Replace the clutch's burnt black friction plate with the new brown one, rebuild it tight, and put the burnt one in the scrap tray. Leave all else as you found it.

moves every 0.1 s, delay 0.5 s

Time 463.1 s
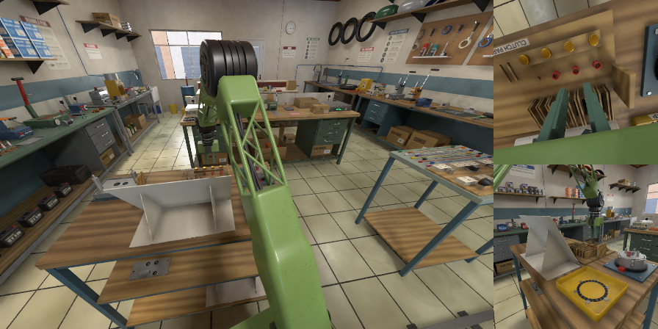C532 R443631458500600500599500517027e486504373 E478532

R499508500
R500503500
hold
hold
R500507500
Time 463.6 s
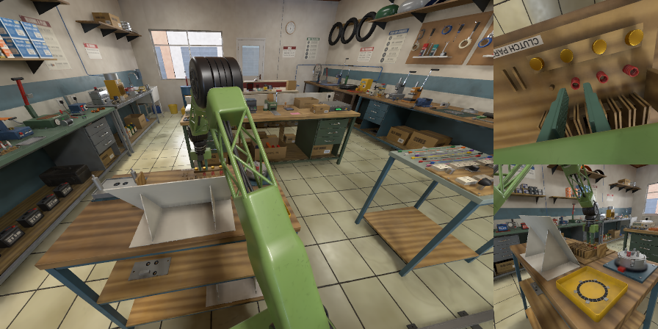C532 R435643459500600500599500517027e479511378 E478532

R501513500
R501514500
R500509500
R500505500
hold
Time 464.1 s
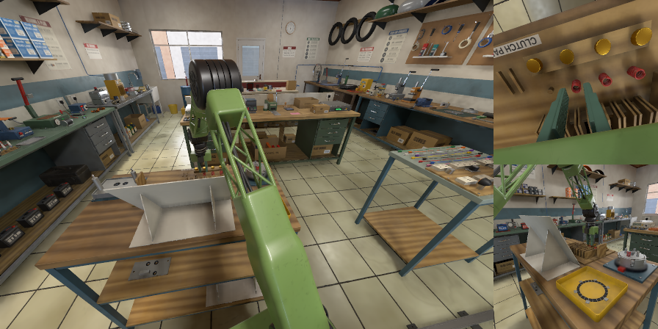C531 R435645459499600500599501517027e479511379 E478532

hold
hold
R500500500500500500483
hold
hold
